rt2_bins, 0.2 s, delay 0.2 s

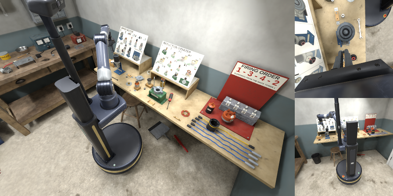R 486 420 1074, 3 -16 -99, -99 -13 -1, 8. Base. Camera -321 -719 1771, 53 44 -73, 63 -77 0

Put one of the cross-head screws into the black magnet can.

0 127 124 115 127 128 123 255 128 128 128
